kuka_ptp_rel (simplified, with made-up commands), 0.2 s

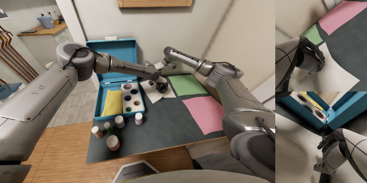R joints 64 54 -56 70 113 -67 -65, 738 -287 43, 7 3 -100, 11 99 4, 46, tips 13 17 134, 26 80 137, 6 78 136, -11 83 132. L joints 99 9 -97 78 110 -29 -12, 565 -278 46, 0 -2 -100, 3 100 -2, 0, tips 19 -54 129, 24 -69 133, 6 -47 133, -11 -57 131. Torso joints 692. Base. Head -12 46. Camera 136 -19 541, 68 -14 -72, -20 -98 0

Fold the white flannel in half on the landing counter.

R: PTP_REL {A1 0.14, A2 -0.52, A3 -0.22, A4 -0.82, A5 -0.09, A6 -0.71, A7 -0.21}
R: GRIP(56.5)
R: SET_index({index_x -0.6, index_y 0.9, index_z -0.4})
R: SET_middle({middle_x 0.2, middle_y 3.9, middle_z 0.3})
